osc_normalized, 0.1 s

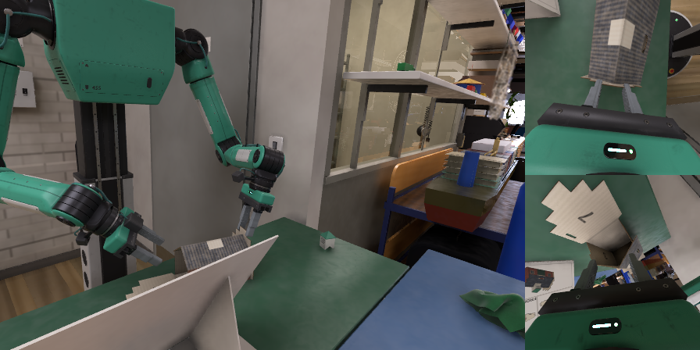R 435 -48 111, 21 72 -66, -83 49 28, 60. L 498 187 129, -6 -30 -95, -98 22 -1, 39. Base. Camera 1081 -341 488, -69 69 -24, 69 72 7

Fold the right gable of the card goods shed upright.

[-0.001, -0.041, -0.022, -0.095, -0.028, 0.051, -0.12, 0.000, 0.000, 0.000, 0.000, 0.000, 0.000, 0.44, 0.000, 0.000, 0.000]
